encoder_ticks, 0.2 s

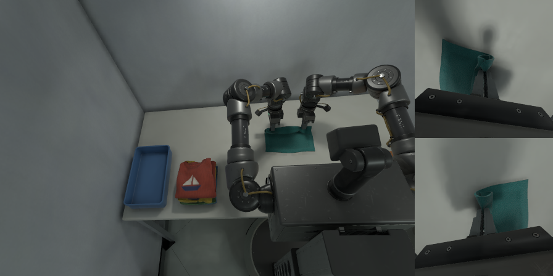R joints 105 4 -122 82 -63 28 79, 536 -81 46, -16 0 -99, -99 2 16, 4. L joints 105 3 -123 81 -63 28 76, 539 81 46, -16 0 -99, 99 -2 -16, 4. Torso joints 634. Base. Camera -182 278 1074, 55 13 -83, 1 -99 -14
3242,2092,661,2980,1327,2365,2948,4,3243,2086,653,2971,1331,2372,2918,4,634,0,0,2048

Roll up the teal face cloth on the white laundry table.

3251,2118,684,3069,1337,2279,3009,0,3253,2112,677,3059,1339,2285,2979,4,634,0,0,2048
